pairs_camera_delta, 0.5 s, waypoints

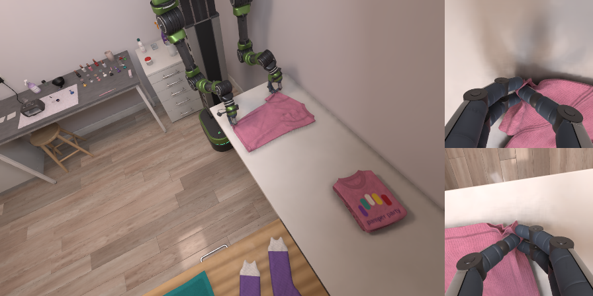R 67 -158 1268, 14 53 84, -39 -75 54, 0, tips 0 -7 144, 12 4 147, -12 3 147. L 343 -381 1357, 14 53 84, 83 40 -40, 0, tips 0 8 144, 12 -3 146, -12 -3 147. Base. Camera 1009, -15 -53 -83

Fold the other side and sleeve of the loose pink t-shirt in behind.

R: position x=+0 y=+1 z=-3 rotation rx=-0.1 ry=+0.1 rz=+0.0 grip=+1 thumb thumb_x=+0 thumb_y=+32 thumb_z=-22 index index_x=+0 index_y=-26 index_z=-16 middle middle_x=+0 middle_y=-26 middle_z=-17 | L: position x=+1 y=-2 z=-11 rotation rx=-0.1 ry=-0.2 rz=-0.1 thumb thumb_x=+0 thumb_y=-30 thumb_z=-21 index index_x=+0 index_y=+25 index_z=-15 middle middle_x=+0 middle_y=+28 middle_z=-17 | base forward=+0 left=+0 turn_left=+0.0
